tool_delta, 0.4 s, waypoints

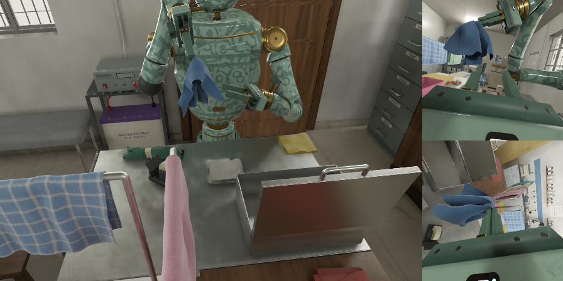R -63 272 767, 23 52 -82, 1 -85 -53, 2. L 40 423 849, -90 -38 -20, -22 1 97, 45. Base. Camera 769, -2 59 81, 100 3 0

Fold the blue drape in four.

R500500500500500500501 L486501514506530504500 B500500500
